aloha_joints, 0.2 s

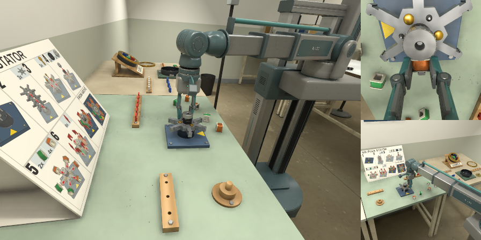R joints 70 91 130 131 0 -91 111, 297 -678 909, 0 0 -100, -1 -100 0, 25. Torso joints 636. Camera 885 -799 1204, -87 16 -47, 14 99 7
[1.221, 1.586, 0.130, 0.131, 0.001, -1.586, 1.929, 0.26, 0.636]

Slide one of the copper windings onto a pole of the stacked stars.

[1.219, 1.585, 0.130, 0.131, 0.001, -1.582, 1.931, 0.00, 0.636]
